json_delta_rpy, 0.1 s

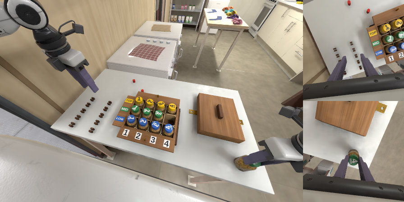R 302 -317 77, 0 0 -100, 17 -99 0, 34. L 395 363 188, 10 -2 -99, -21 -98 0, 51. Base. Head 15 51. Camera 143 20 501, 61 16 -78, 26 -97 0

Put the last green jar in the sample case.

{"right": {"position": {"x": 0.8, "y": 1.2, "z": 6.0}, "rotation": {"roll": 0.2, "pitch": 0.1, "yaw": 0.0}, "grip": 0.24}}
